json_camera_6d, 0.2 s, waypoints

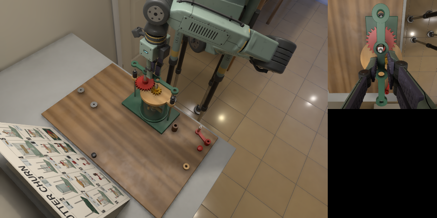R -40 -130 752, -11 54 84, 62 -63 48, 18. Base. Camera 807, 11 -54 -84
{"arm": {"position": [-0.040, -0.130, 0.752], "rotation": [-0.780, -0.568, 0.263, 0.617, -0.625, 0.478], "gripper": 0.018}, "base": [0.000, 0.000, 0.000]}

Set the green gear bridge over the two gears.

{"arm": {"position": [-0.041, -0.125, 0.761], "rotation": [-0.780, -0.568, 0.263, 0.616, -0.625, 0.479], "gripper": 0.010}, "base": [0.000, 0.000, 0.000]}
